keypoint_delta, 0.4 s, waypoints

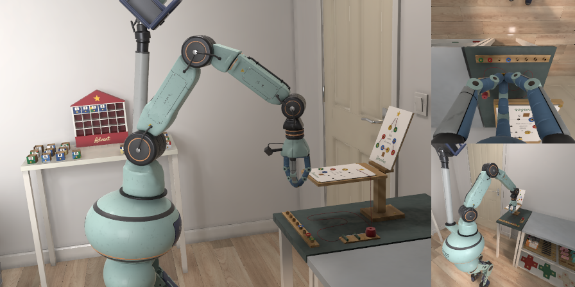R 227 532 1581, 0 100 0, 35 0 94, 3, tips 0 -8 147, 8 6 148, -8 6 147. Base. Camera 1517, -2 24 97, 100 7 0

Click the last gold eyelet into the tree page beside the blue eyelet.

R566467538500500504497500495t500511494i487491492m512492492 B500500500
